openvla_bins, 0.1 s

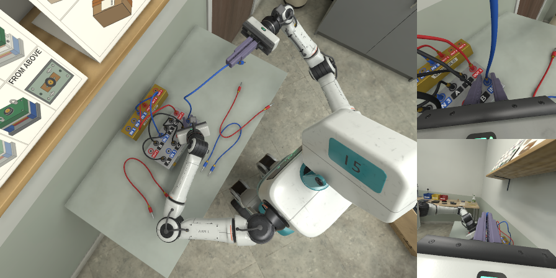R 75 -257 743, -71 68 -16, -70 -70 16, 4. L -93 -92 1032, -22 -48 85, 95 -30 7, 25. Base. Camera 1085, 0 -22 -97

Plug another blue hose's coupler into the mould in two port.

128 128 128 128 128 128 0 129 129 125 128 128 128 50 128 128 128
